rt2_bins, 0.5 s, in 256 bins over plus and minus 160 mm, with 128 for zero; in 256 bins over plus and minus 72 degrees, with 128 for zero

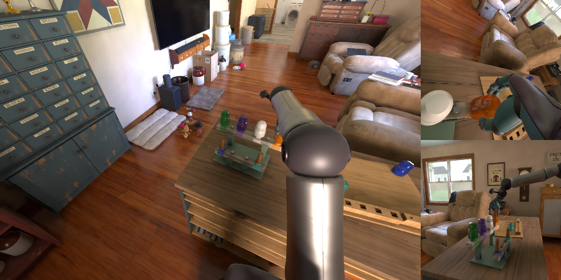R 699 123 234, -4 -2 -100, 83 -56 -2, 51, tips 15 14 124, 24 79 126, 6 80 125, -10 39 62, -21 38 56. Base. Camera 18 189 734, 66 30 -69, 41 -91 0

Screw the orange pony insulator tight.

0 128 129 128 131 129 222 124 128 129 128 128 128 128 128 128 128 128 128 130 128 128 130 128 128 128
